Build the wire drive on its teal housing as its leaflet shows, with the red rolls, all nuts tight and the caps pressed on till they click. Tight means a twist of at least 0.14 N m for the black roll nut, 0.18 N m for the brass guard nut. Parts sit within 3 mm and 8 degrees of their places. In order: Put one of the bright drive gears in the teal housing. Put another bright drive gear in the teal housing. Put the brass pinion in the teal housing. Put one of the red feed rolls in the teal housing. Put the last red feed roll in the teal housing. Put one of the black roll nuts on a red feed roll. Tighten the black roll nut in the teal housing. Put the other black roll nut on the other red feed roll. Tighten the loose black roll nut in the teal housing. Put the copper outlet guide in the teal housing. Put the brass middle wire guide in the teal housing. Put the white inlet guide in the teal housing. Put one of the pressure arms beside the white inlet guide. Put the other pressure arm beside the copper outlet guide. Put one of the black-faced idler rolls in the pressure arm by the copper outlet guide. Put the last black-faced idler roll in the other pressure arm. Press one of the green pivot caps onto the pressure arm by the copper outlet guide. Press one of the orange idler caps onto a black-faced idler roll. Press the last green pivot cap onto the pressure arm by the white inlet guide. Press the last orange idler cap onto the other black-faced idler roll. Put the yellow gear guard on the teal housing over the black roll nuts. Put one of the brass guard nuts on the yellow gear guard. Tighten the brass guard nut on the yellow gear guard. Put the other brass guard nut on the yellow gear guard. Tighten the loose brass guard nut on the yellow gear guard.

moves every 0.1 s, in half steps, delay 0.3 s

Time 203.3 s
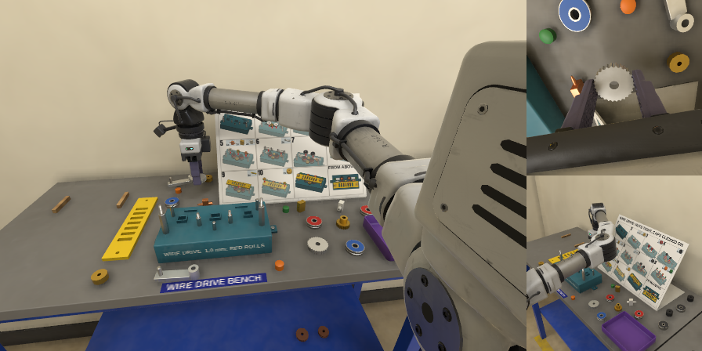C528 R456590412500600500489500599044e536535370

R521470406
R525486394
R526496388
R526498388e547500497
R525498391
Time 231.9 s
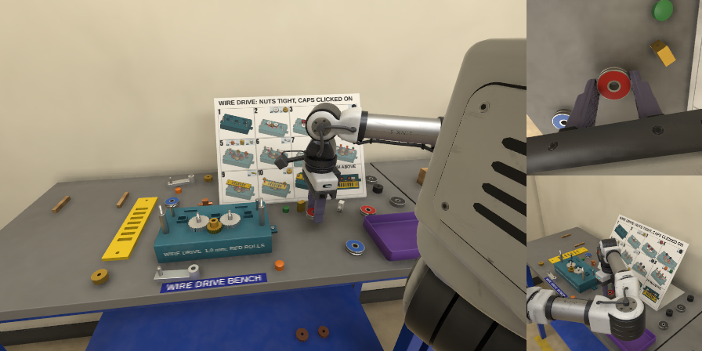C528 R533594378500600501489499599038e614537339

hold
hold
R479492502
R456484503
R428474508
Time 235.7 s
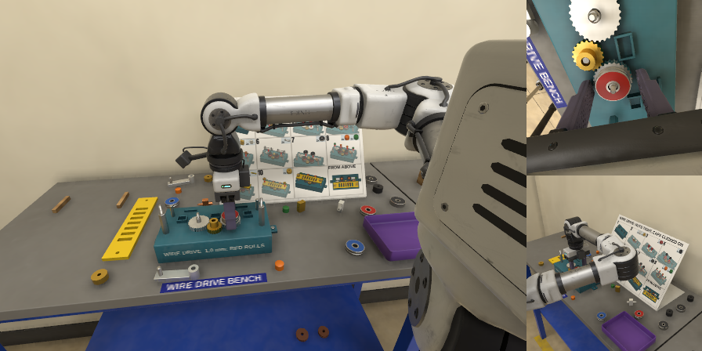C528 R484590366500600500489500599048e574531365

hold
R504480499500502500506
R513462498500504500500
R545460496500512500500
R579472495500522500500
R601480492500528500500
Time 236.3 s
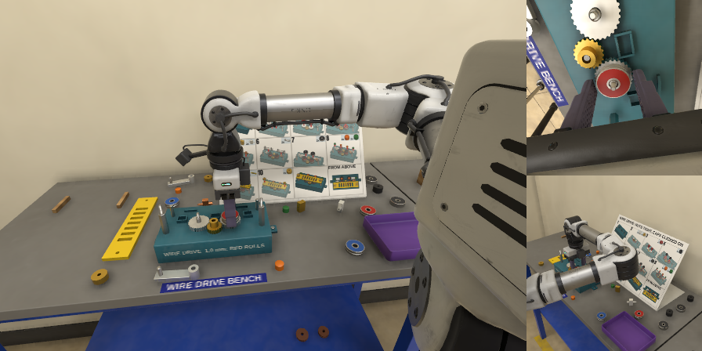C528 R485586366500600500490500600045e575529365

R608486492500530500500
R610490495499530498500
R609494501499532498500
R609500508499532498500e589516425
R609504515500530500500e582520421
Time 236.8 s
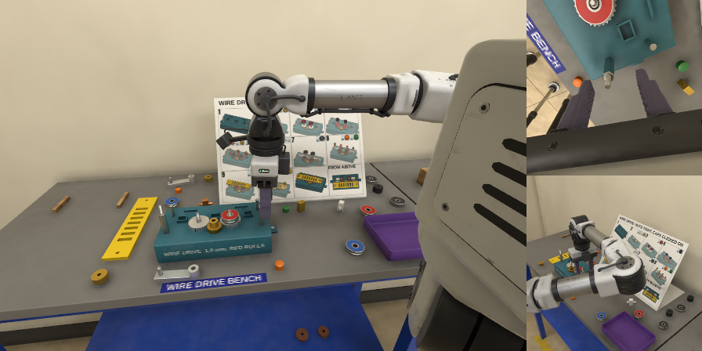C528 R509581364500600501513500599051e598526351

R607510527500530500500
R603516534499530498500
R598522542499530498500
R596526549500528500500
R593530555500526500500
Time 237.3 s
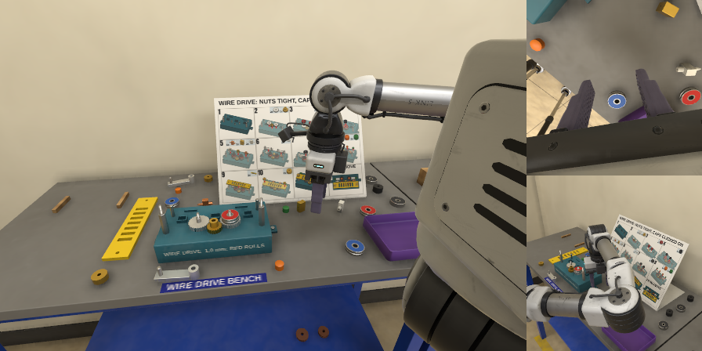C528 R537583369500600500540500592051e618530331

R590532558502526499500
R586532555502526499500
R581528552502524499500
R566522540500520500500
R545516527499514498500
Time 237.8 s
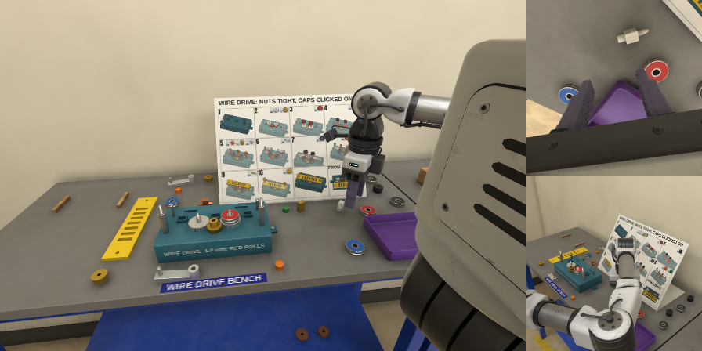C528 R560590383499600500561500579051e626535321

R523508516
R507502507502502499500
hold
hold
R498514497
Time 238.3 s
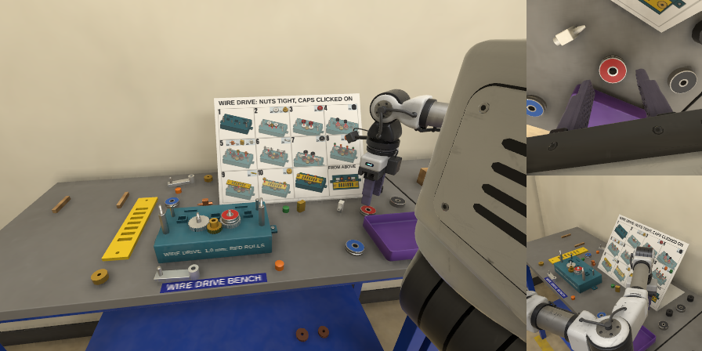C528 R571594389500600500569500572051e627537319

R498528494
R499536496
R499536498
R499536498
R500530500
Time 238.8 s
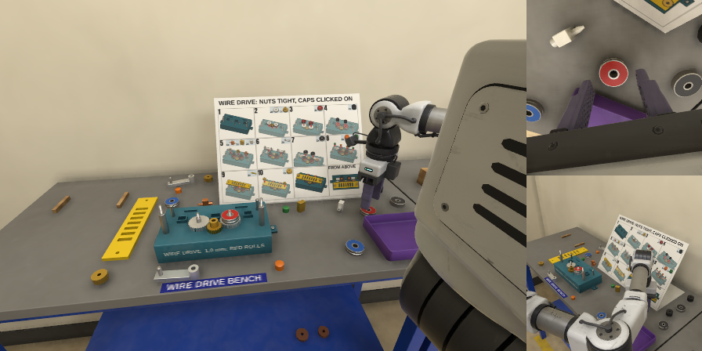C528 R570598389500600500569500572051e627539318

R500518500
R500506500
hold
hold
R500500500500500500460
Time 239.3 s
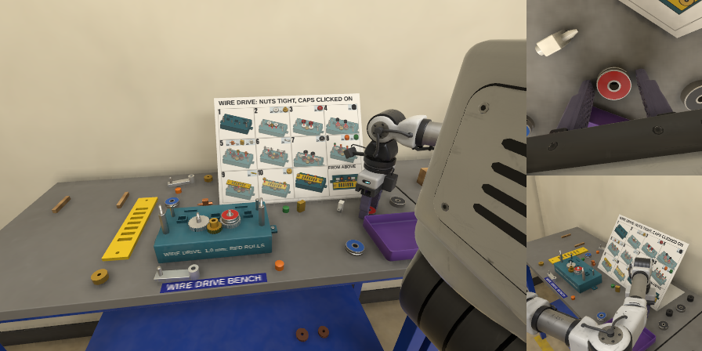C528 R570604388500600500569500572051e627542319

R500500500500500500460
R500500500500500500460
hold
R500500500500500500461
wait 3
R500476500e498492501
R500450500e501482497
R500430500e499472498
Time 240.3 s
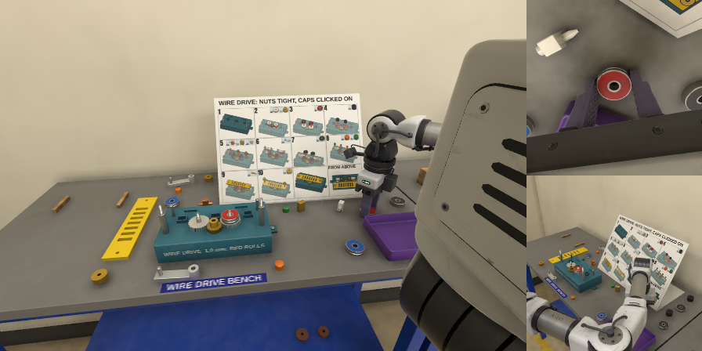C528 R570604388500600500569500572038e627542319

R500430500
R498456501
R498482501
hold
R500500500
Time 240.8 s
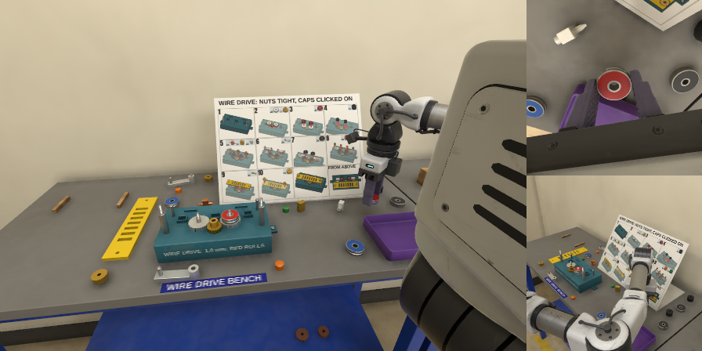C528 R570591388500600500569500572038e627536318

R497500499
R480496499
R458492499
R432486500
R411482500
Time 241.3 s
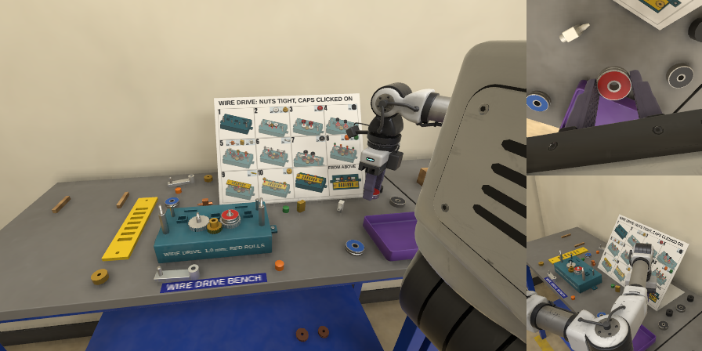C528 R569590388500600500569500572038e626536319

R399478501
R393478500
R392478498
R393480495
R394482490
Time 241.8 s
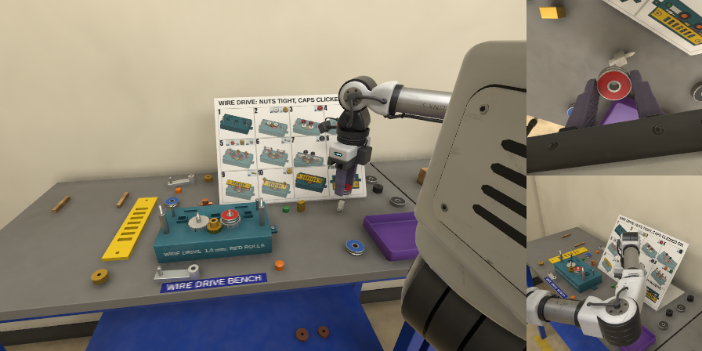C528 R547586388500600500569500572038e617531333

R393482485
R393484481
R394486475
R396490471e428494551
R397492466e423492547
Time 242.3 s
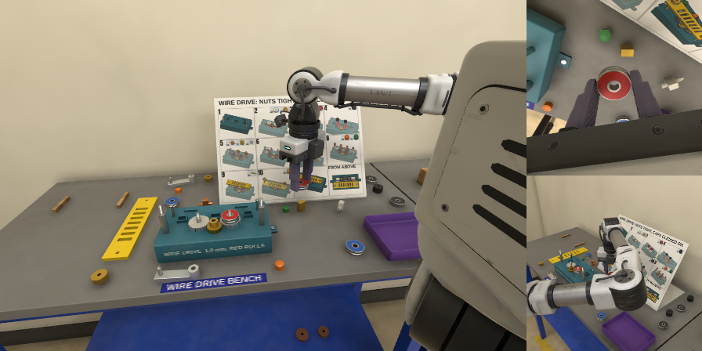C528 R519581386500600500569500572038e601526349

R398494460e424490542
R400494456
R402496455
R402498455501500502500
R405498453
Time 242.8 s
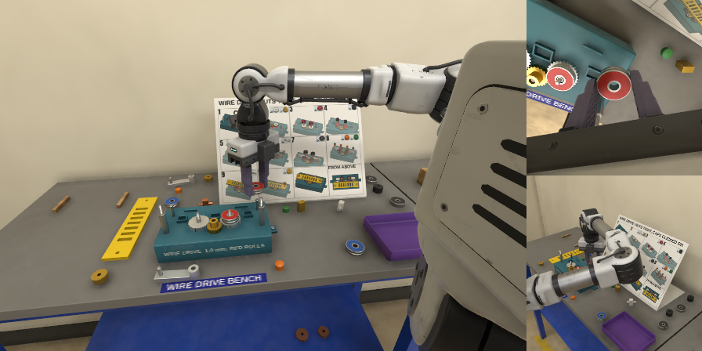C528 R493579376500600500569500572038e581523361

R412496456
R430496465
R450498476
R475500488
hold
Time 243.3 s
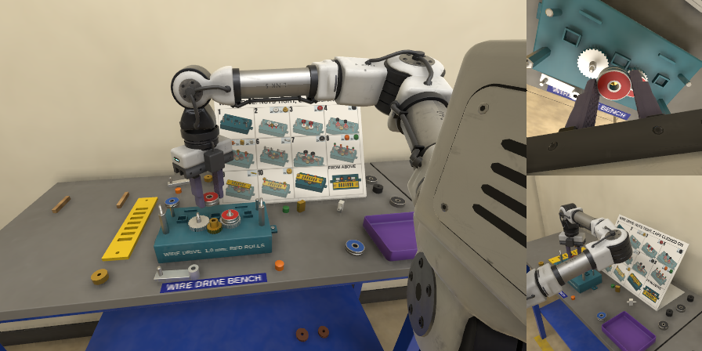C528 R470578366500600500569500572038e560520367

R500500500
hold
R500502500
R500514500
R500528500
R500534500
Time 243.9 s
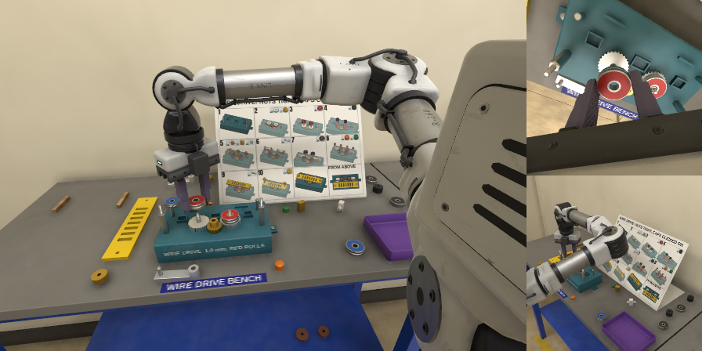C528 R467579364500600500569500572038e557520367

R500530500
R502524499
R502520499
R500522500
R500520500
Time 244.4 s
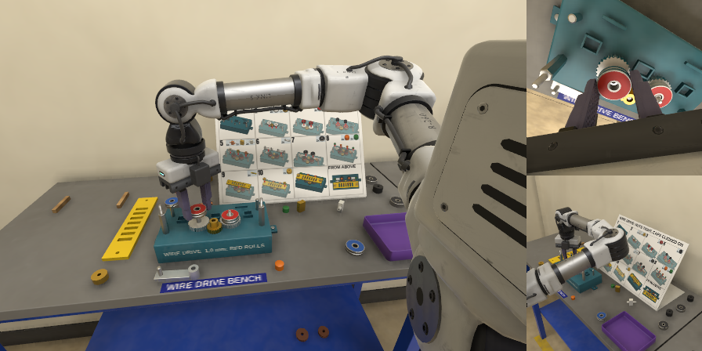C528 R467585364500600500569500572038e557523368

R500512500
hold
hold
R500504500500500500514
R500504500500500500507
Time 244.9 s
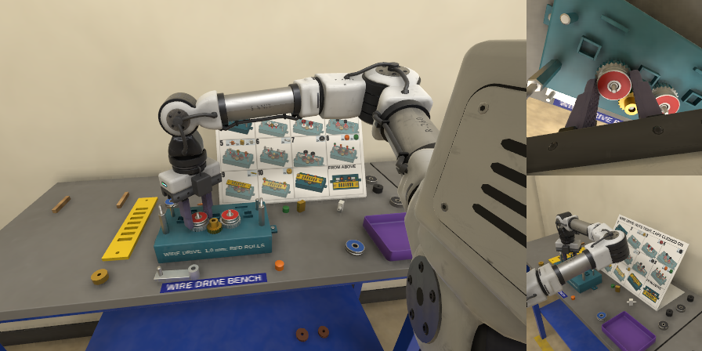C528 R467590364500600500569500572038e557525368

hold
hold
hold
hold
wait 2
R501478502
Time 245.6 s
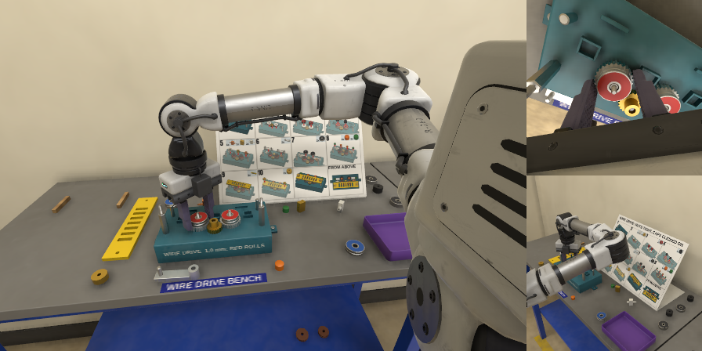C528 R467590364500600500569500572045e556525368

R506456501500500500495
R523436509500494500500
R546432517500488500500
R572450531500482500505e571494483
R592476539499478498500
R602492544499476498500
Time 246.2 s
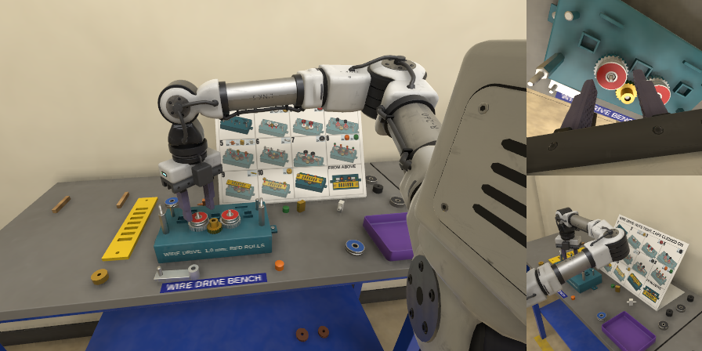C528 R470581365500600500567500574040e562520366

R602496544499474498500
R601496543499474498500
R601496543500474500500
R604496543500474500500
R604498543499474498500
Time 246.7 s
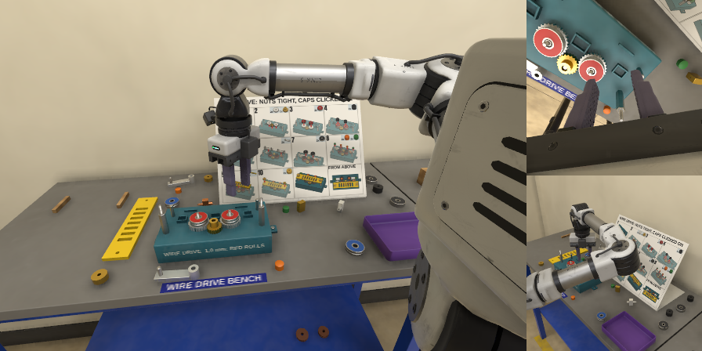C528 R494575375500600500551500586040e584524359

R602496544501474497500
R601496545502474499500
R602496544500476500500
R602496544499476498500e547502456
R602496544499474498500e542484452
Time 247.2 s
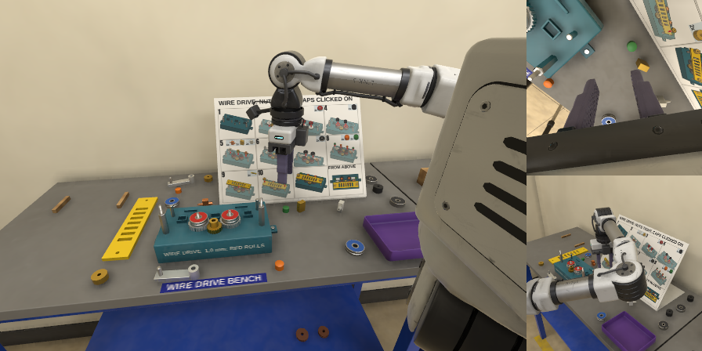C528 R520574386500600500529500596040e603528348

R602496544500474500500
R602494544500474500500
R602496544502474499500
R601496543502474499500
R601496543499474498500
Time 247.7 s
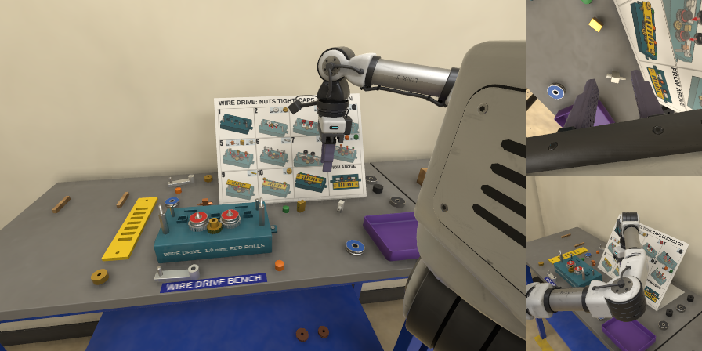C528 R547573398499600500507500600040e613528337

R602496544499474498500e512482478
R600500544502474499500e508478483
R593522538502478499500
R578550534500480500500
R552580523500488500500
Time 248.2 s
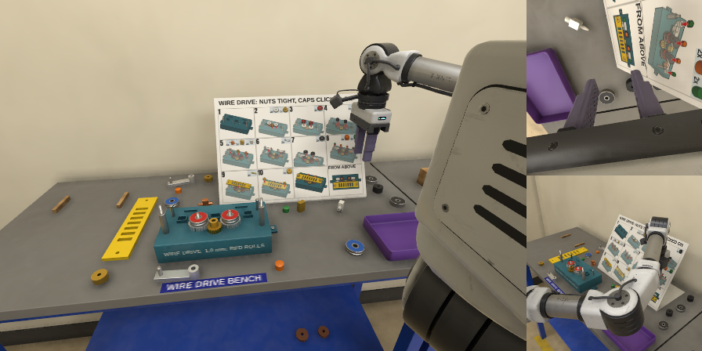C528 R573572409500600499484500599040e618527332

R525590512502494499500
R508578504
R501556502
R499530498
hold
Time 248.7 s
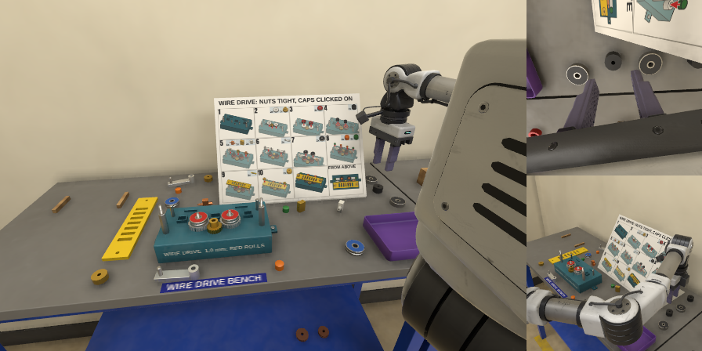C528 R587588415500600500472500596040e620537331

R500500500
hold
hold
hold
R501512497500502500500
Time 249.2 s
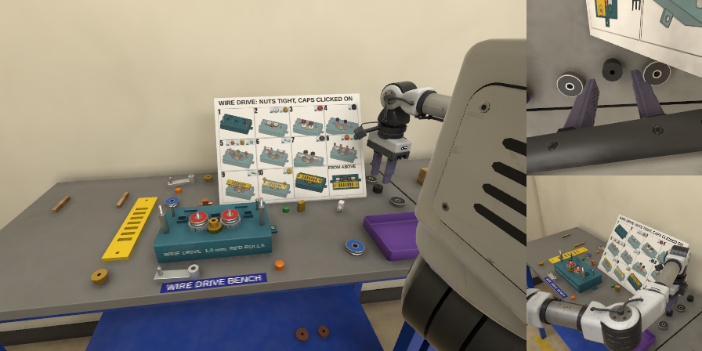C528 R587594415500600500472500596040e620538331

R499524496
R499534496500502500500
R499536498
R500534500
R500528500
R500518500
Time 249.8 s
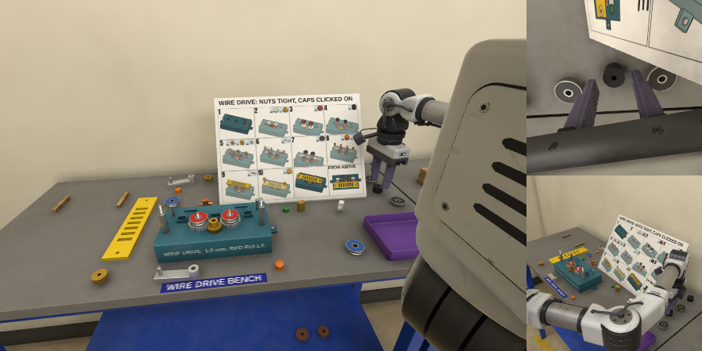C528 R587600414500600500473500596040e621541330

hold
hold
hold
R500500500500500500460
hold
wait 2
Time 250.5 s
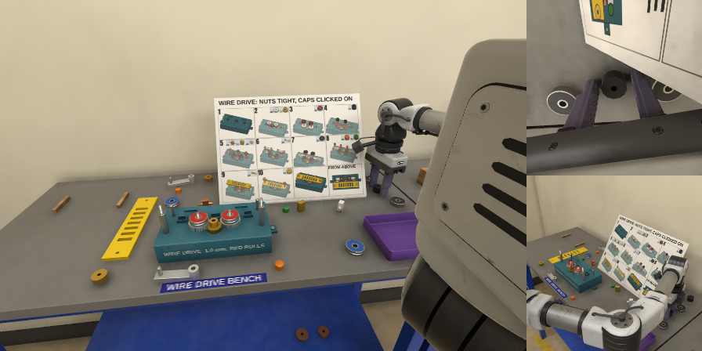C528 R587604414500600500473500596040e621543330

hold
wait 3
R500474500
R500450500
R499432498
R499432498
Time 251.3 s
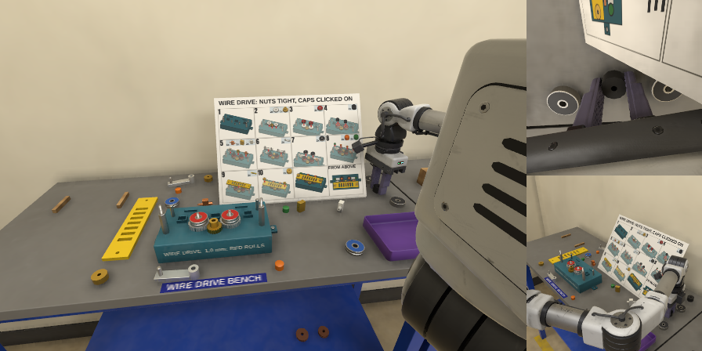C528 R587604414500600500473500596026e621542330

R498454501
hold
hold
hold
hold
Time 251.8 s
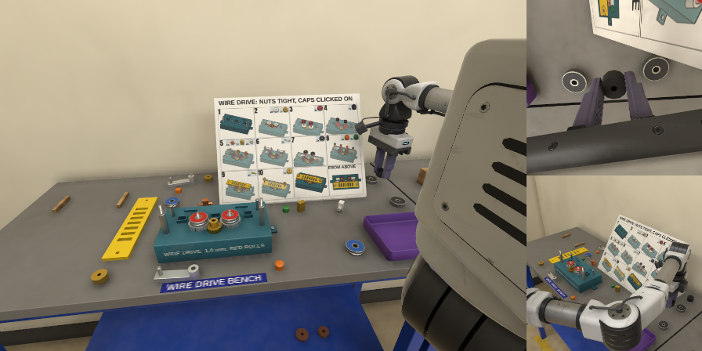C528 R587590414500600500473500596026e620536331

hold
R499480498
R495456496500496500500
R478436488500484500500
R454432478499470498500
R427454467497452499500
